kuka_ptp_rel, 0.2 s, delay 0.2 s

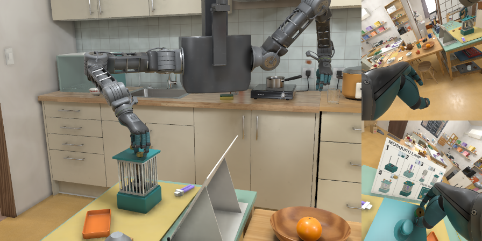R joints 102 74 -115 97 -73 42 156, 556 -376 235, -1 0 -100, 78 62 -1, 19, tips 16 23 125, 15 70 125, 7 44 74, -10 40 66. L joints -17 147 -116 120 49 84 23, -17 546 332, -2 -17 -98, -99 17 0, 23, tips 15 -20 124, 15 -73 125, 7 -43 74, -10 -40 66. Torso joints 387. Base. Camera 1830 -353 644, -97 9 -23, 10 99 -3

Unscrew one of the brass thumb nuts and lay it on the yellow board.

R: PTP_REL {A1 -0.14, A2 0.16, A3 0.08, A4 0.11, A5 0.10, A6 -0.52, A7 -0.23}
R: GRIP(11.6)
R: SET_thumb({thumb_x -0.9, thumb_y -3.3, thumb_z 0.2})
R: SET_index({index_x 0.1, index_y -3.4, index_z 0.1})
L: GRIP(23.4)
